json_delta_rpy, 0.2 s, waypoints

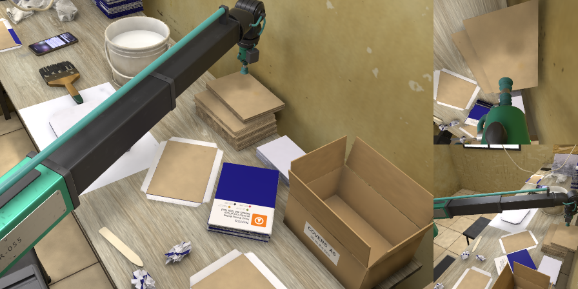R 472 -946 909, 0 0 -100, 0 -100 0, 40. Camera -472 -198 1709, 61 -42 -67, -55 -84 3

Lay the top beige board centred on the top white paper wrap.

{"arm": {"position": {"x": 2.2, "y": -5.2, "z": -26.3}}}
